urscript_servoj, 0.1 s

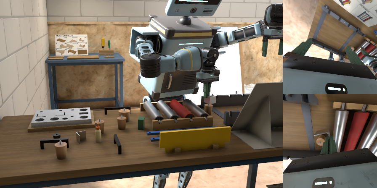R joints 97 28 -80 116 81 -98 86, 395 -78 976, 1 0 -100, 2 -100 0, 2. L joints 131 42 -90 90 107 -106 50, 500 244 1185, 0 1 -100, 0 -100 -1, 110. Torso joints 464. Base. Camera 1462 -1013 1363, -85 45 -27, 46 89 1
servoj([1.6950, 0.4822, -1.4003, 2.0261, 1.4193, -1.7176, 1.4948]) # right
rq_move(250) # right
servoj([2.2940, 0.7282, -1.5637, 1.5700, 1.8649, -1.8414, 0.8807]) # left
rq_move(0) # left
set_torso([0.464])
set_base([0.000, 0.000, 0.0000])

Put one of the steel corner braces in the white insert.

servoj([1.6865, 0.6864, -1.3899, 2.1317, 1.4413, -1.7000, 1.2946]) # right
rq_move(255) # right
